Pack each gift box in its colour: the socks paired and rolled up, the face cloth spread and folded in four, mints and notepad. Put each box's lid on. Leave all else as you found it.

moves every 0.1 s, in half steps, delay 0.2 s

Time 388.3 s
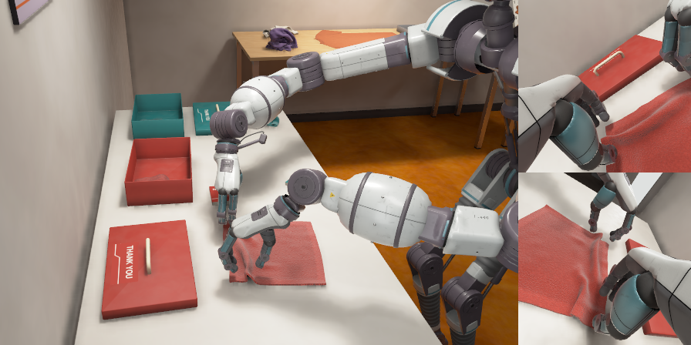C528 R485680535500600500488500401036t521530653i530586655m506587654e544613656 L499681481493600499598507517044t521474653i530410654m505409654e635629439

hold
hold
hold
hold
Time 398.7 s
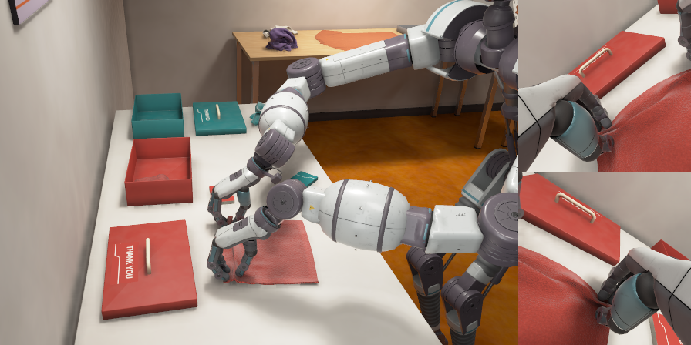C528 R484688536497600500400497494013t522543652i530575654m506577654e544617648 L490690482497600500600503505013t522458652i530425654m506424654e627630445

R504504500t500504499i500497499m500499500 L502504500t501493498i500506498m500503499
Rt501511497i499492498m500496499 L504504500t501486496i500510497m500505498
R502504502t501516495i499488496m500495498 Lt502484495i499511497m500506498
R502502502 L502502500t501487496
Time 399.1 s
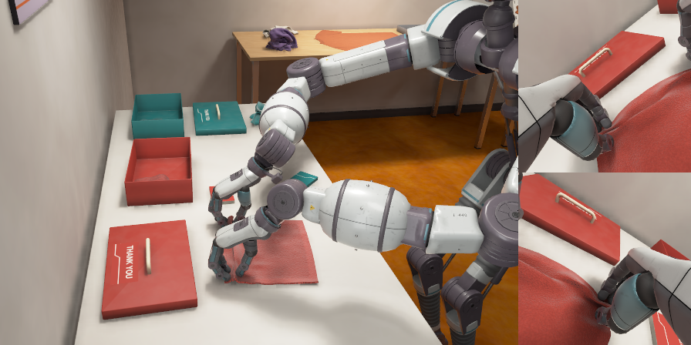C528 R485688536497600500400497494013t522543652i530576654m506577654e544617648 L491690482497600500600503505010t522456652i530426654m506425654e627630445

R502502500m500496499 Lt501487496
L502504500i500510497m500504499
Ri500491497 Lt502486495
Rt501511496m500496499 Li500511496m500505498
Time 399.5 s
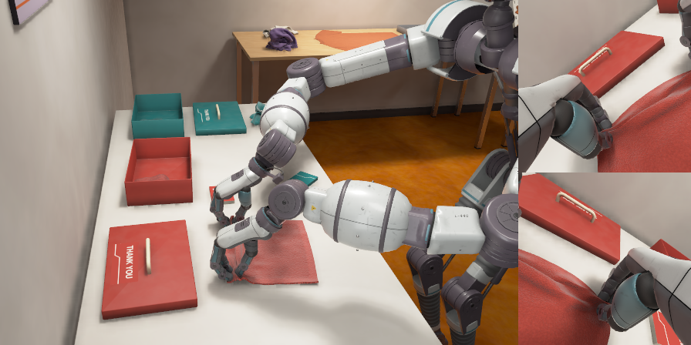C528 R486688537497600500400497494004t522549651i529572653m506574653e544617649 L491690482497600500600503505003t522452652i529429654m506429653e627631444

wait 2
R502496500 L502496502
R504488500 L504488502
R506484499i500490497 L504484500
R506482501498500502500 L506482499500500502500
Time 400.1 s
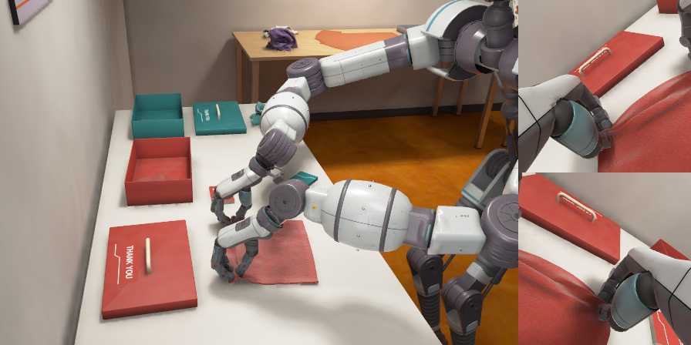C528 R486688536497600500400497494003t522549651i529571653m506573653e544617649 L492689482497600500600503505003t522452652i530429654m505429653e628631444

R508480501498500504500t501512496 L510480501500500504500
R512476501500500504500 L512478501498500504500
R514476501500500504500e496486504 L514476501498500504500
R514476501500500504500m500496499 L516476503500500504500
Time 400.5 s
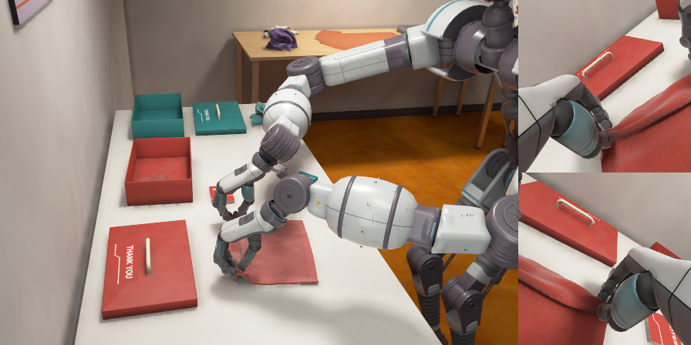C528 R488684537495600499400495494003t522549651i530571654m506573653e544617650 L493685482495600500600505505003t522452652i530429654m505429653e630630443

R516478501501500506500 L518478500501500506500
R520480500501500506500 L520480500501500506500e524492482
R522480502501500506500t501513496i500490497 L520480502501500506500
R520478500499500508500 L520478500501500508500
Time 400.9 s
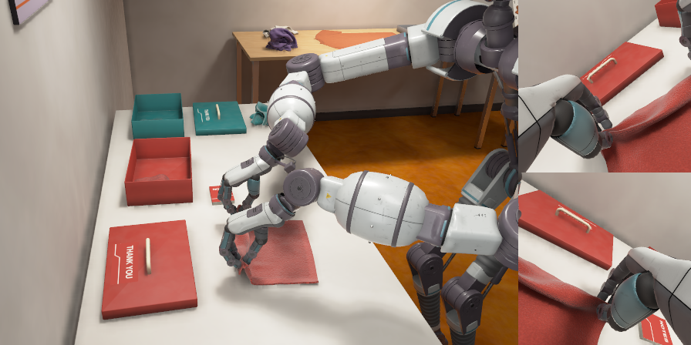C528 R491678537491600500401491494003t522549651i530571654m505572654e543614652 L497680482491600499599509506003t522452652i530429654m505429653e634629440

R520480502499500508500 L520480502501500508500
R520480502501500508500t501513495i499489496m501496498 L520478502499500508500
R524482502501500508500m501495498 L524482502499500508500
R526488502501500508500i499488496 L528490501501502508500
